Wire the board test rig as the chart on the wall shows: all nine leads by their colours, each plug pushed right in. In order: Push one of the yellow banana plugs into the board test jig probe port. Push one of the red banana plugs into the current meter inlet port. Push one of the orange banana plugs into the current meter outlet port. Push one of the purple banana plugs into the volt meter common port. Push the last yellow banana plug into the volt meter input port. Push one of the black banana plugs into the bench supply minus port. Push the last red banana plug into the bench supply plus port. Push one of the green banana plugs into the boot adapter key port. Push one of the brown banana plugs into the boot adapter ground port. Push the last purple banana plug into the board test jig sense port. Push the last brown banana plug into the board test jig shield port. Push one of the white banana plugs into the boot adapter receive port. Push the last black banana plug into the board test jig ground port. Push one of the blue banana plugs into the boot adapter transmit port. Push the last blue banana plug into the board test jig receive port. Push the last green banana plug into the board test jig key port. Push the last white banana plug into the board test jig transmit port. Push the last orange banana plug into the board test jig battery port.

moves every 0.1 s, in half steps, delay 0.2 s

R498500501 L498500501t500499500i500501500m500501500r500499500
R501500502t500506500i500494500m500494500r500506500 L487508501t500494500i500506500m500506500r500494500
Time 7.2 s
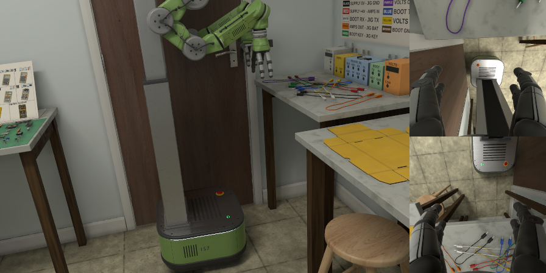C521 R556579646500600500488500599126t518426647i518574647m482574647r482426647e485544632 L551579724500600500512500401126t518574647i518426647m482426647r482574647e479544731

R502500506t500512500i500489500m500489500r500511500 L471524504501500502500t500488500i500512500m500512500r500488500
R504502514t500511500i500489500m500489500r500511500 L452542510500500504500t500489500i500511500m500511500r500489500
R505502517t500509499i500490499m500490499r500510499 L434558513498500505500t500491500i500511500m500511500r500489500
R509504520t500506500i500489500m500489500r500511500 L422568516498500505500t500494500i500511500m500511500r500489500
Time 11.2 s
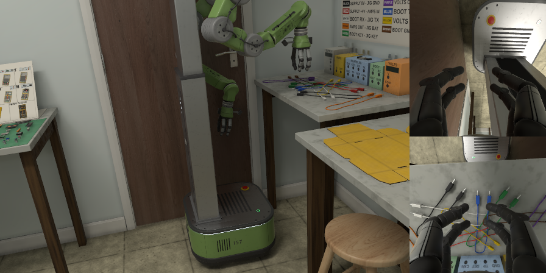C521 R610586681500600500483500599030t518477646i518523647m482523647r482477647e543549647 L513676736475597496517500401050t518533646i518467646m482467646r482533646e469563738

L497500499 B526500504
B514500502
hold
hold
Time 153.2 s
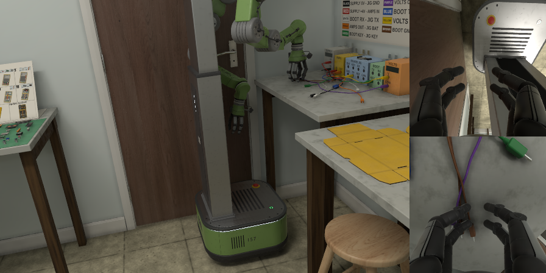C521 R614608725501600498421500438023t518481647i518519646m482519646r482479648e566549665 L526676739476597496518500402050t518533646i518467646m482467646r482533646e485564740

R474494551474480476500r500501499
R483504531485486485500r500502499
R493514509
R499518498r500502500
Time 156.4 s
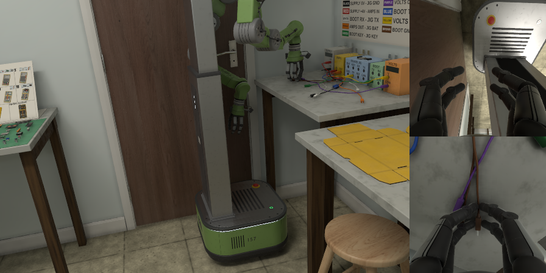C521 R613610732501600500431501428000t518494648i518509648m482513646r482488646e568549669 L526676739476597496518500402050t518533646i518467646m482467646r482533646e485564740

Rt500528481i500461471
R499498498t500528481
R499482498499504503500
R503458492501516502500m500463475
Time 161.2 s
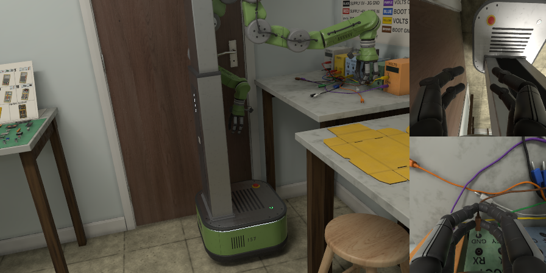C521 R670602646500600499481500598000t519498646i518507646m482511645r482490645e594549645 L526676739476597496518500402050t518533646i518467646m482467646r482533646e485564740

hold
hold
hold
hold
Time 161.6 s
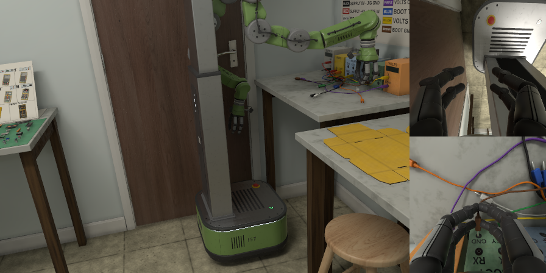C521 R670602646500600499481500598000t519498646i518507646m482511645r482490645e594549645 L526676739476597496518500402050t518533646i518467646m482467646r482533646e485564740

hold
hold
hold
hold
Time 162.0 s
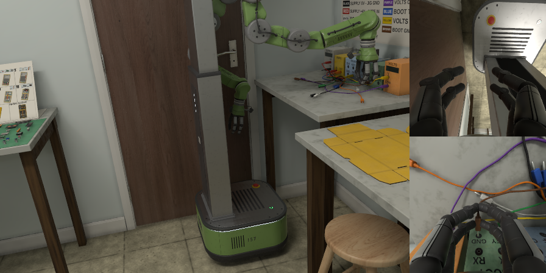C521 R670602646500600499481500598000t519498646i518507646m482511645r482490645e594549645 L526676739476597496518500402050t518533646i518467646m482467646r482533646e485564740

hold
hold
hold
hold
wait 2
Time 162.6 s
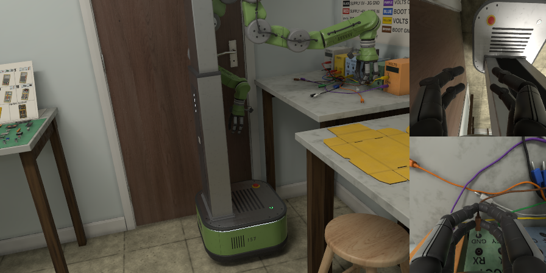C521 R670602646500600499481500598000t519498646i518507646m482511645r482490645e594549645 L526676739476597496518500402050t518533646i518467646m482467646r482533646e485564740

hold
hold
hold
hold
hold
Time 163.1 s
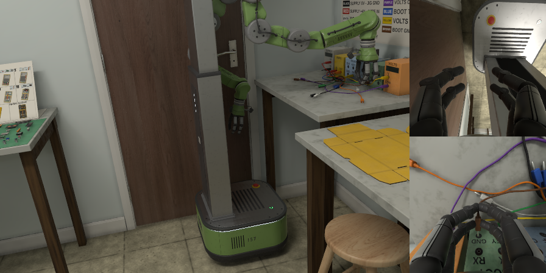C521 R670602646500600499481500598000t519498646i518507646m482511645r482490645e594549645 L526676739476597496518500402050t518533646i518467646m482467646r482533646e485564740

hold
R503508501500498500500
R507514501502496499500
R509514500502496499500
R509508500500498500500
R510504502
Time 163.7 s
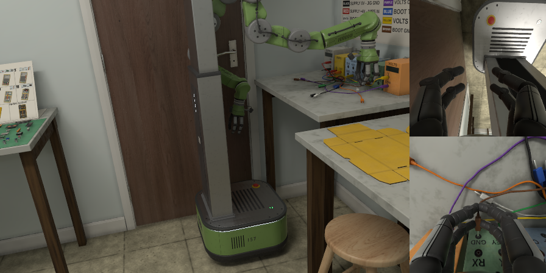C521 R671603646500600500480500598000t519498646i518507646m482511645r482490645e595549645 L526676739476597496518500402050t518533646i518467646m482467646r482533646e485564740

R512502503
R512500503
R510498502
hold
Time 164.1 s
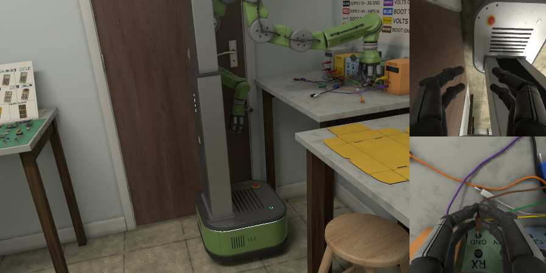C521 R674605647500600500479500598000t519498646i518507646m482511645r482490645e597549645 L526676739476597496518500402050t518533646i518467646m482467646r482533646e485564740

R509496500
hold
hold
R497494499
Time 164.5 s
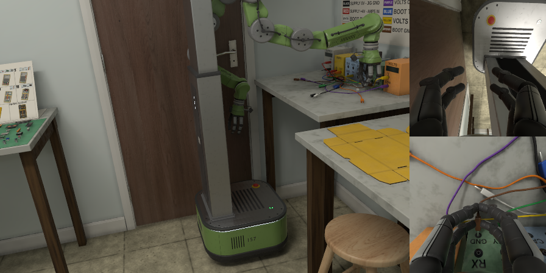C521 R674605647499600500479500598000t519498646i518507646m482511645r482490645e598548645 L526676739476597496518500402050t518533646i518467646m482467646r482533646e484564740

R486492497
R481492497
R479492496
R486492497
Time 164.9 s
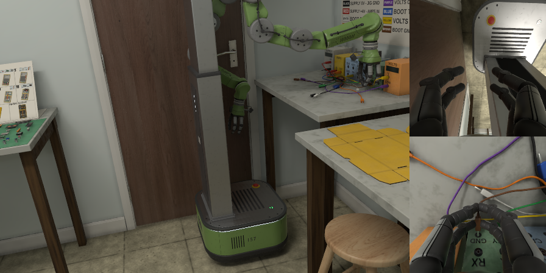C521 R673604647500600500479500598000t519498646i518507646m482511645r482490645e596549645 L526676739476597496518500402050t518533646i518467646m482467646r482533646e485564740

hold
hold
hold
hold
